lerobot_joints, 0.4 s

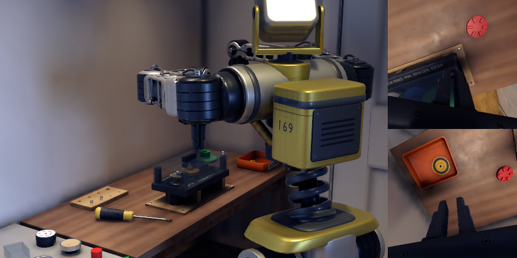R joints 93 26 -91 41 -89 92 0, 608 -283 187, 0 0 -100, -26 97 0, 16. L joints 86 -6 -91 52 -93 87 -130, 511 -65 126, 0 0 -100, -14 -99 0, 8. Torso joints 378. Base. Camera -969 861 600, 83 -51 -24, -52 -85 0
{"right_j1.pos": 92.6, "right_j2.pos": 26.3, "right_j3.pos": -90.6, "right_j4.pos": 41.1, "right_j5.pos": -88.9, "right_j6.pos": 92.3, "right_j7.pos": -0.3, "right_grip.pos": 14, "left_j1.pos": 85.9, "left_j2.pos": -6.2, "left_j3.pos": -91.1, "left_j4.pos": 52.1, "left_j5.pos": -92.9, "left_j6.pos": 86.8, "left_j7.pos": -129.7, "left_grip.pos": 7, "t1.pos": 378.3, "forward.pos": 0.0, "left.pos": 0.0, "turn_left.pos": 0.0}

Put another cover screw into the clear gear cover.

{"right_j1.pos": 92.6, "right_j2.pos": 26.2, "right_j3.pos": -90.6, "right_j4.pos": 40.9, "right_j5.pos": -88.9, "right_j6.pos": 92.3, "right_j7.pos": -0.3, "right_grip.pos": 14, "left_j1.pos": 86.0, "left_j2.pos": -6.2, "left_j3.pos": -91.4, "left_j4.pos": 51.8, "left_j5.pos": -92.4, "left_j6.pos": 86.6, "left_j7.pos": -154.1, "left_grip.pos": 0, "t1.pos": 378.2, "forward.pos": 0.0, "left.pos": 0.1, "turn_left.pos": 0.0}
